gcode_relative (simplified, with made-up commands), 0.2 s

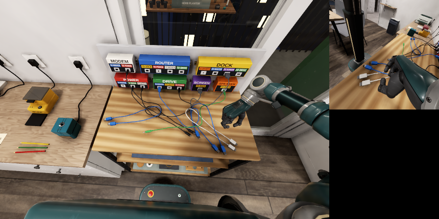R 410 -299 78, -37 -7 -92, -25 97 3, 9, tips 17 30 106, 18 64 108, 6 43 74, -10 40 66, -21 39 59. Base. Head 3 57. Camera 123 -2 664, 54 3 -84, 5 -100 0

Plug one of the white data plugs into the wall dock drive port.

G91 G1 X-4.6 Y-0.4 Z-8.6 A-0.3 B-0.2 C8.3 S9.7
